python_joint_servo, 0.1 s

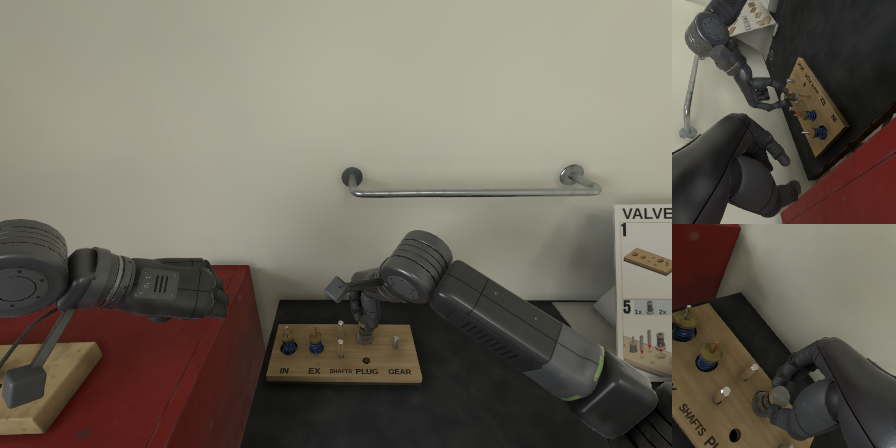R joints 79 15 -63 89 47 -80 37, 581 31 70, 1 2 -100, 89 46 2, 16, tips 15 30 124, 24 61 126, 6 61 125, -10 43 56, -22 41 51. L joints 93 79 -68 125 93 -55 -43, 470 264 167, 56 12 -82, -21 98 0, 9, tips 15 -30 124, 15 -64 126, 7 -44 74, -10 -40 66, -21 -39 60. Torso joints 192. Base. Head 9 20. Camera 165 16 502, 87 14 -48, 15 -99 -2
right.servo_j([1.379, 0.259, -1.096, 1.559, 0.818, -1.389, 0.650])
right.gripper.move(0.016)
right.move_thumb(0.015, 0.030, 0.124)
right.move_index(0.024, 0.061, 0.126)
right.move_middle(0.006, 0.061, 0.125)
right.move_ring(-0.010, 0.043, 0.056)
right.move_little(-0.022, 0.041, 0.051)
left.servo_j([1.614, 1.384, -1.187, 2.179, 1.623, -0.958, -0.745])
left.gripper.move(0.009)
left.move_thumb(0.015, -0.030, 0.124)
left.move_index(0.015, -0.064, 0.126)
left.move_middle(0.007, -0.044, 0.074)
left.move_ring(-0.010, -0.040, 0.066)
left.move_little(-0.021, -0.039, 0.060)
torso.move(0.192)
base.move(0.000, 0.000, 0.000)
head.move(0.148, 0.351)

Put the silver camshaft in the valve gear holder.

right.servo_j([1.376, 0.260, -1.097, 1.559, 0.815, -1.386, 0.650])
right.gripper.move(0.002)
right.move_thumb(0.016, 0.044, 0.120)
right.move_index(0.022, 0.053, 0.123)
right.move_middle(0.006, 0.055, 0.122)
right.move_little(-0.021, 0.042, 0.051)
left.move_index(0.015, -0.065, 0.125)
left.move_middle(0.007, -0.043, 0.074)
